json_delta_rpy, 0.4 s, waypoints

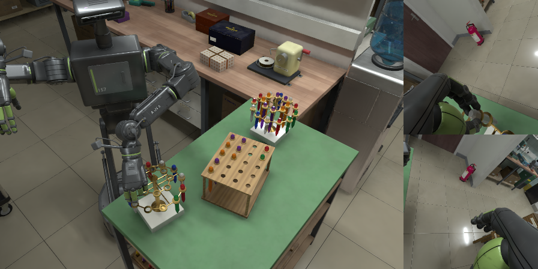R 398 -299 414, -1 1 -100, 100 0 -1, 96, tips 15 -12 123, 21 106 124, 4 106 125, -13 107 122, -28 104 102. L 634 22 203, 0 0 -100, -100 7 0, 10, tips 15 -32 124, 24 -57 125, 6 -58 126, -10 -42 59, -21 -40 54. Base. Camera 1297 84 1067, -71 18 -68, 25 97 0

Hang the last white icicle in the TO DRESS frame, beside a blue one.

{"right": {"position": {"x": -0.1, "y": 0.0, "z": 0.0}, "rotation": {"roll": -0.1, "pitch": 0.0, "yaw": 0.0}}, "left": {"position": {"x": -0.9, "y": -0.6, "z": -26.8}, "rotation": {"roll": 0.0, "pitch": -0.1, "yaw": 0.0}, "grip": 0.00, "thumb": {"thumb_x": 0.5, "thumb_y": -3.5, "thumb_z": -0.5}, "index": {"index_x": -0.5, "index_y": 2.0, "index_z": -0.5}, "middle": {"middle_x": 0.0, "middle_y": 2.0, "middle_z": -0.7}, "ring": {"ring_x": -0.3, "ring_y": 0.1, "ring_z": 0.1}, "little": {"little_x": 0.5, "little_y": 0.1, "little_z": 0.0}}, "base": {"forward": 0.1, "left": 0.0, "turn_left": 0.0}}
